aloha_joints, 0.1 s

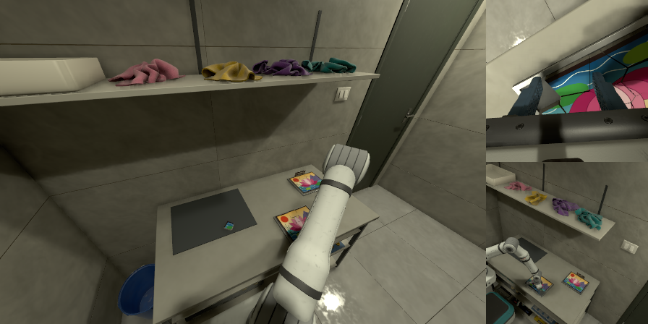R joints 59 50 103 0 26 -35, 337 -455 32, 0 0 -100, 41 91 0, 66. Torso joints 484. Base. Camera 5 115 824, 76 -32 -56, -39 -92 0
[1.024, 0.881, 1.797, 0.004, 0.459, -0.603, 0.60, 0.484, 0.000, 0.000, 0.000]

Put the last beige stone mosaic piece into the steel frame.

[1.025, 0.880, 1.798, 0.005, 0.459, -0.604, 0.67, 0.484, 0.000, 0.000, 0.000]
